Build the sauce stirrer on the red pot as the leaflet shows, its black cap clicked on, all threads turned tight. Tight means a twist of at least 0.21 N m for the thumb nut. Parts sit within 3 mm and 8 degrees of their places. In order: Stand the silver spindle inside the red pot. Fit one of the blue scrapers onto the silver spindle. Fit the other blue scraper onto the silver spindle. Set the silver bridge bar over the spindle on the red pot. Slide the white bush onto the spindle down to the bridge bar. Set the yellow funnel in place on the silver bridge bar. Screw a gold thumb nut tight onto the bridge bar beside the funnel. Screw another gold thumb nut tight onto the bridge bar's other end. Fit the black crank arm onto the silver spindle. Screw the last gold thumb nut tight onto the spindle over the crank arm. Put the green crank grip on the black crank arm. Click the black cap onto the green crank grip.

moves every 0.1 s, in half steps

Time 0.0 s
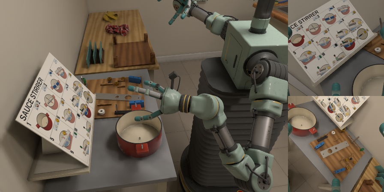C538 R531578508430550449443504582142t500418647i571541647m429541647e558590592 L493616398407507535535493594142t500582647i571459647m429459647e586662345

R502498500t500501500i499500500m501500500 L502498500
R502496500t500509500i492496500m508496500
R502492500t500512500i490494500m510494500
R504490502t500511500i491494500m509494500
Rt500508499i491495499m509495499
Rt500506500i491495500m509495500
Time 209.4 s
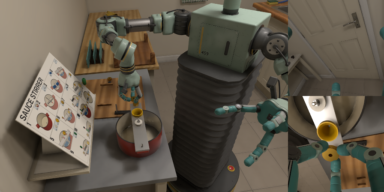C538 R483648433503600504419500559020t500477646i510505642m482510646e455589498 L559598337412507453453493588142t500582647i571459647m429459647e659644371

R520504403498454498500
R520504405498454498500
R520504405498454498500
R520504405498452498500
R520506405498454498500
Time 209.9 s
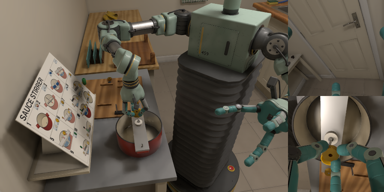C538 R487649411503600505404502527020t500477646i510505642m482510646e461587477 L559598337412507453453493588142t500582647i571459647m429459647e659644371

R520504405498454498500
R520506405498454498500
R520504405498452498500
R520506405498452498500
R516508415498456498500
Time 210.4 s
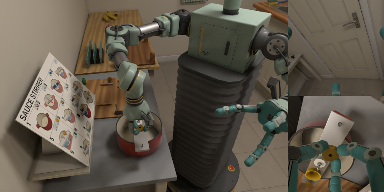C538 R492651389503600505400504492020t500477646i510505642m482510646e472585457 L559598337412507453453493588142t500582647i571459647m429459647e659644371

R512518443498464498500
R506526474498472498500
R502520494
hold
hold
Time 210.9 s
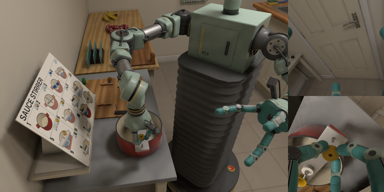C538 R492655383503600505403504476020t500477646i510505642m482510646e477587450 L559598337412507453453493588142t500582647i571459647m429459647e659644371

hold
R502498504
R502500504
R502506502500500502500
R502512500
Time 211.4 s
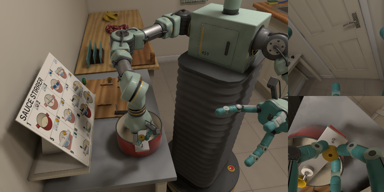C538 R493656383503600505403504476020t500477646i510505642m482510646e477588449 L559598337412507453453493588142t500582647i571459647m429459647e659644371

R504520500
R504520500
R502514502500498500500
hold
hold
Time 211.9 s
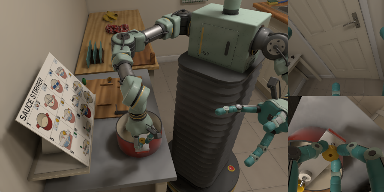C538 R493659383502600505403504475020t500477646i510505642m482510646e478590448 L559598337412507453453493588142t500582647i571459647m429459647e659644371

hold
hold
hold
R498496506
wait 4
R500500502
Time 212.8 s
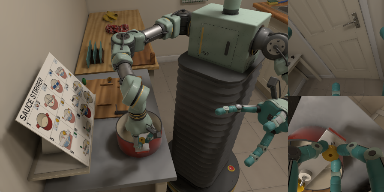C538 R493659383502600505403504475020t500477646i510505642m482510646e478590449 L559598337412507453453493588142t500582647i571459647m429459647e659644371

R500504502500502500500
R500510502
R500512502
R500512504
R500510504
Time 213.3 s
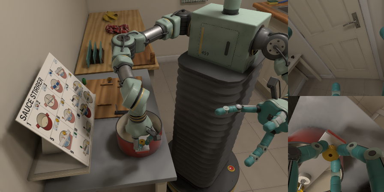C538 R493662383502600505403504476020t500477646i510505642m482510646e478591448 L559598337412507453453493588142t500582647i571459647m429459647e659644371

R500510504
R500510504
R500510504
R500510502
R500508502
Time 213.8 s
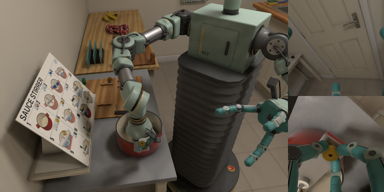C538 R493665383502600505403504476020t500477646i510505642m482510646e478593448 L559598337412507453453493588142t500582647i571459647m429459647e659644371

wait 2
Rt499509497i500499500m508491496
Rt500502499m502498499
Rt500499500i501501500m499500500
Rt500497500i502502500m498501500
Rt500497500i503502500m497501500
Rt500496500i507504501m496502500
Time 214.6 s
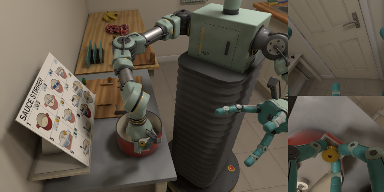C538 R493665383502600505403504476026t500474646i512506642m479512647e479594448 L559598337412507453453493588142t500582647i571459647m429459647e659644371

Rt500496500i510506503m496502500
Rt500499500i510506503
Ri507505503
Ri504503502
R500496506i503502501
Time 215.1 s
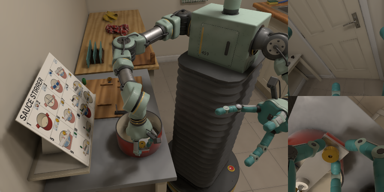C538 R493665383502600505403504476039t500472646i522512646m475514647e479594448 L559598337412507453453493588142t500582647i571459647m429459647e659644371

R503496508498500502500
R503494512496500502500t500499500
R505494514494500502500
R505494514494500502500
R505494514494500502500
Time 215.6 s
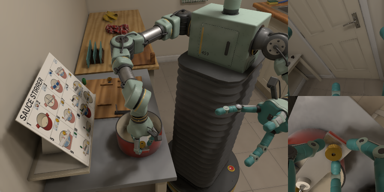C538 R494665384501600503403502476041t500471646i525514646m475514647e476593451 L559598337412507453453493588142t500582647i571459647m429459647e659644371

R503494512494486502500e491508513
R501496510496446500500
R503498508498404500500
R500498504500376500500
R500498502500380500500
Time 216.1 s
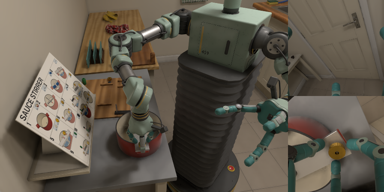C538 R494665386500600500424500435041t500471646i525514646m475514647e475592452 L559598337412507453453493588142t500582647i571459647m429459647e659644372

R500496502500420500500
hold
R500498504500490500500
hold
hold
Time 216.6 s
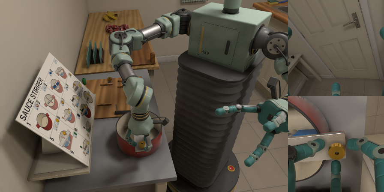C538 R494664385500600500451500413041t500471646i525514646m475514647e475590452 L559598337412507453453493588142t500582647i571459647m429459647e659644372

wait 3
R500496502t500504500i496498500m505498500
hold
Rt500504500m504498500
Rt500504500i496498500m504497500
Rt500504500i496498500m504497500
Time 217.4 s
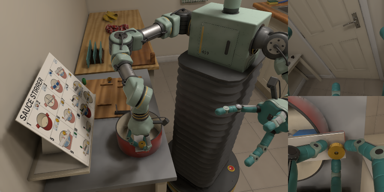C538 R494664385500600500451500413031t500476646i521512646m480512647e475590452 L559598337412507453453493588142t500582647i571459647m429459647e659644372

Rt500504500i496498500m504497500
Rt500504500i496498500m505497500
Rt500504500i501500500m501500500
Rt500503499i496497498m505497497
Rt500507497i489494495m512494494
Rt500511494i483490491m518490490
Rt500512494i483490491
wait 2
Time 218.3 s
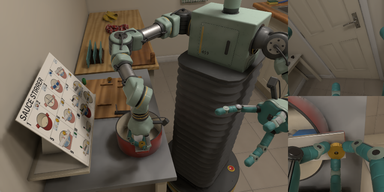C538 R494664385500600500451500413023t500481646i517510646m484509646e475590452 L559598337412507453453493588142t500582647i571459647m429459647e659644372

R502496504498544500500
R502496504498590500500
R502496504498624500500e500526500
R502496504500632500500
R500496502500632500500
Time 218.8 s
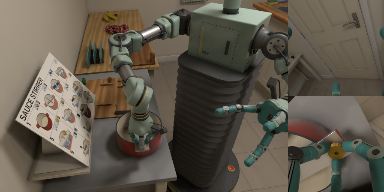C538 R494664385499600500410499457022t500481646i518509646m484510646e475593452 L559598337412507453453493588142t500582647i571459647m429459647e659644371

R500496502500632500500i483493491m515489491
R500496502498632500500
R500496504498634502500e502532502
R500498504498634502500
R500496504498634500500
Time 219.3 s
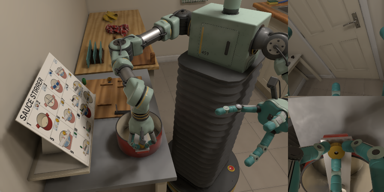C538 R494665385499600500415499553022t500481646i518509646m484510646e475599453 L559598337412507453453493588142t500582647i571459647m429459647e659644371

R500496502498634500500
R500496504500634500500
R500496504500632500500
R500496504500632502500e510532495
R500498504500632502500i483494492
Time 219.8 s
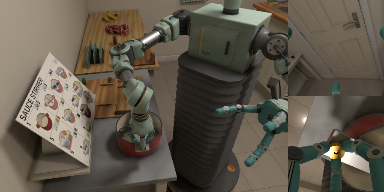C538 R494665385499600501500499600022t500481646i518509646m484509646e476604453 L559598337412507453453493588142t500582647i571459647m429459647e659644371

R500496504500634502500
R498496504498634500500e506516498
R500496504498634500500
R500496504498632500500e502502500
R500498504500632500500e504498496
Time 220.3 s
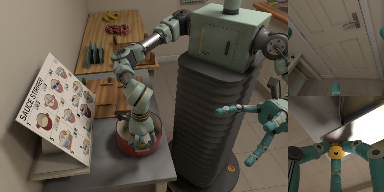C538 R494665385500600500585500553022t500481646i517510646m484509646e477609453 L559598337412507453453493588142t500582647i571459647m429459647e659644371

R500496504500632500500
R500496504500634500500e504502496
R500496506500634500500e502500496
R500496506500634500500e502498496
R500496506500634500500e502498496
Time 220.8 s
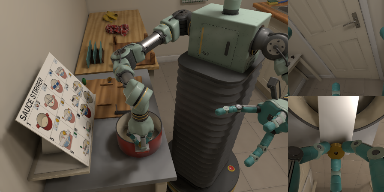C538 R494665385500600500590500457022t500481646i517510646m483509646e476609454 L559598337412507453453493588142t500582647i571459647m429459647e659644371

R500496504500634500500e504500496
R500496504500632500500
R500496504500626500500t500508496i488495494m512492494
R502496504500588500500t500503499i496498498m504497498
R502496504500546500500t500499500i501500500m499500500
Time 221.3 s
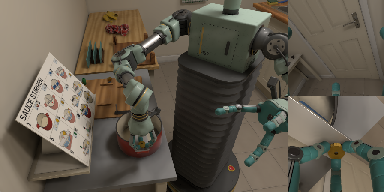C538 R494665385500600500524500403023t500481646i517510646m484509646e477611454 L559598337412507453453493588142t500582647i571459647m429459647e659644371

Rt500498500i501501500m498501500
Rt500497500i502502500m497501500
R500498504t500497500i502502500
Rt500498500
Rm498501500
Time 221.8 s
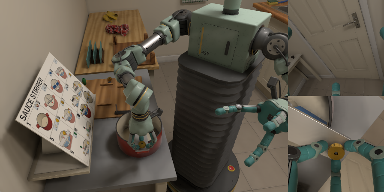C538 R494665385500600500512500401031t500477646i520512646m480511647e477612454 L559598337412507453453493588142t500582647i571459647m429459647e659644371

R500498504500498500500t500499500i501500500
R500496504500486500500i501500500
R500496502500466500500m499501500
R500496502500430500500t500499500
R500496502500396500500
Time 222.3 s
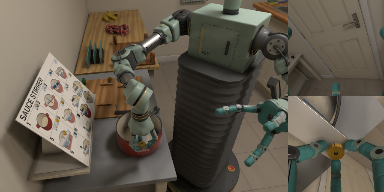C538 R494664385500600501531501405033t500476646i521512646m478512647e477610453 L559598337412507453453493588142t500582647i571459647m429459647e659644371

R500496504500374500500
R498496504500366500500
R500498504500364500500
R500498502500362498500
R500496502500362498500
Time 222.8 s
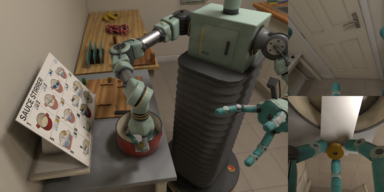C538 R494664385499600501596501474034t500475646i521512646m478513647e476603453 L559598337412507453453493588142t500582647i571459647m429459647e659644371

R498496504500364498500
R500496504500364500500
R500498504500364500500
R500498504500364500500
R500498504500364500500
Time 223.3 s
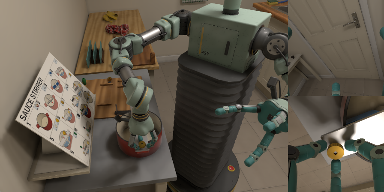C538 R494664385499600501564500577034t500475646i521512646m478513647e475596452 L559598337412507453453493588142t500582647i571459647m429459647e659644371

R500496504500362500500
R500496502500362500500e504484496
R500496502502364500500
R500498504502364500500
R500498504500364500500
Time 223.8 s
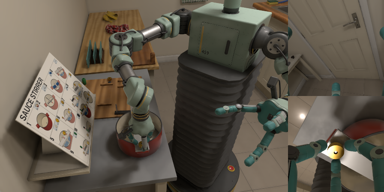C538 R494664385499600501467499594034t500475646i521512646m478513647e476591452 L559598337412507453453493588142t500582647i571459647m429459647e659644372

R500498504500362498500
R500496502500364498500
R500496502500364500500
R500496502500364500500
R500498504502362500500
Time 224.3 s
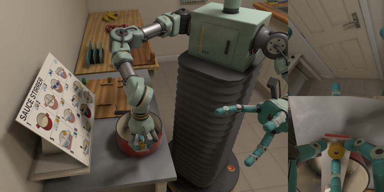C538 R494664385499600500404499530034t500475646i521512646m478513647e476587451 L559598337412507453453493588142t500582647i571459647m429459647e659644372

R500498504502362500500
R500498504500364500500e504496496
R500498504500364498500
R498498504500372498500
R498496502500408500500
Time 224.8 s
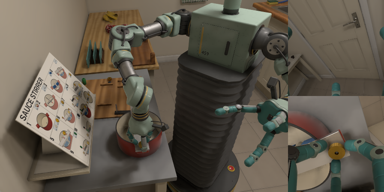C538 R494665385500600500425500434034t500475646i521512646m478513647e476584451 L559598337412507453453493588142t500582647i571459647m429459647e659644371

R500496502
hold
Rt500503500i497498500m504498499
Rt500504500i496498500m505497499
Ri496498500m505497500
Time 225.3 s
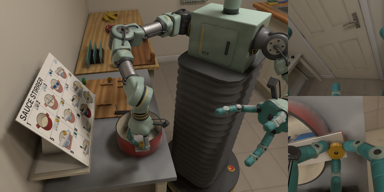C538 R494664385499600500440499420028t500478646i519511647m481511646e477583451 L559598337412507453453493588142t500582647i571459647m429459647e659644371

Rt500504500i496498500m504498500
Rt500504500i499500500m499500500
Rt500499501m501500500
Rt500503499i493496497m508496497
Rt500508496i487492493m514492493
Rt500512494i483490491m517490491
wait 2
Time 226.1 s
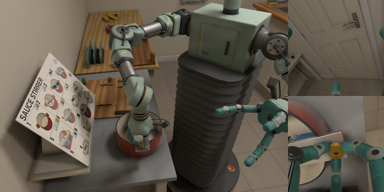C538 R494665385499600500440499420022t500481646i517509646m484510646e477584451 L559598337412507453453493588142t500582647i571459647m429459647e659644371

R500496504500542500500
R500496504500586500500
R500496504500620500500
R500496504498628500500
R500496504498628500500
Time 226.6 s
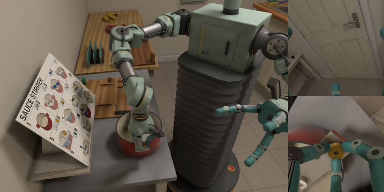C538 R494665385499600500403499476022t500481646i517509646m484510646e476585451 L559598337412507453453493588142t500582647i571459647m429459647e659644371

R500496504498628500500
R500496504500630500500
R500496504500630500500
R500496504500630500500i483493491e500524498
R500496504498628502500
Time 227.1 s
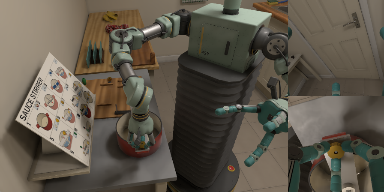C538 R494665385499600501420499560022t500480646i517509646m484509646e476588451 L559598337412507453453493588142t500582647i571459647m429459647e659644371

R500496504498628502500
R500496504498628502500
R500496504498630500500
R500496504500630500500
R500496504500630500500
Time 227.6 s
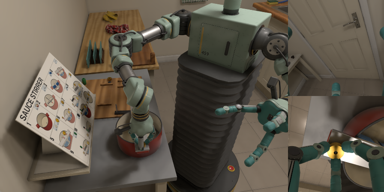C538 R494665385499600500504500600022t500480646i517509646m484509646e475592452 L559598337412507453453493588142t500582647i571459647m429459647e659644371

R500496502500628500500
R500496504498628500500
R500496504498628502500e502532502
R500496504500630502500
R500496504500630500500
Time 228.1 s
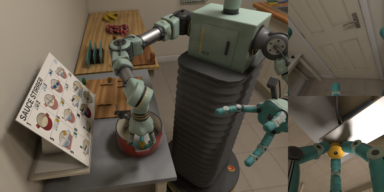C538 R494665385499600501590500544022t500480646i516509646m483509646e475598453 L559598337412507453453493588142t500582647i571459647m429459647e659644371

R500496504500630500500
R500496504500628500500
R500496504500628500500
R500496504500628500500
R500496504498628502500
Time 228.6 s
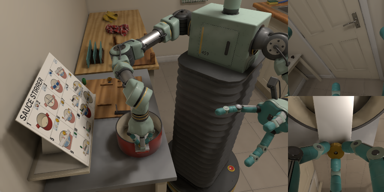C538 R494665385500600501587500450022t500481646i516510646m483509646e476604453 L559598337412507453453493588142t500582647i571459647m429459647e659644371

R500496504500630502500
R500496504500630502500
R500496504500622500500t500508497i488494495m512493494
R500496504498586500500t500503499i496498498m504497498
Rt500499500i501500500m499500500
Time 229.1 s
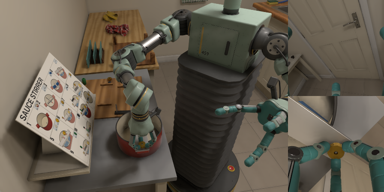C538 R494665385500600500520500402024t500480646i517510646m483510646e477609453 L559598337412507453453493588142t500582647i571459647m429459647e659644371

Rt500498500i502501500m498501500
R500498504t500497500i502502500m498501500
Rt500497500m498501500
Rt500499500
Ri501500500m498501500
R500498504500492500500t500499500i502501500
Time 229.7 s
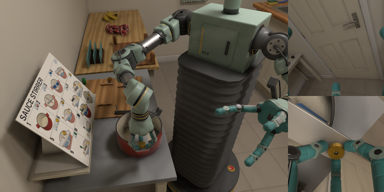C538 R494665385500600500518500402030t500477646i520512646m480511647e477610454 L559598337412507453453493588142t500582647i571459647m429459647e659644371

R500498504500454500500
R500496504500410500500m499501500
R500496502500378500500t500499500
R500496502502366500500
R500498502502364500500e500472494
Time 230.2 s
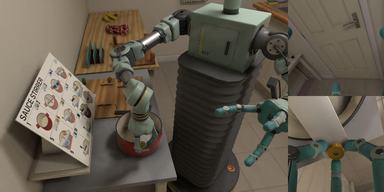C538 R494665385500600500565500424033t500475646i521513646m478513647e476605453 L559598337412507453453493588142t500582647i571459647m429459647e659644371

R500496504502364498500
R500496504500364498500
R500496504500364498500
R500496504500362500500
R500498504500362500500
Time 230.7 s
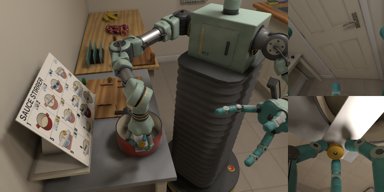C538 R494665385500600501598500517034t500475646i521513646m478513647e475599453 L559598337412507453453493588142t500582647i571459647m429459647e659644371

R500498502500362500500
R500498502500364500500
R500496502500364500500
R500496504500364500500e504482494
R500496504502364498500
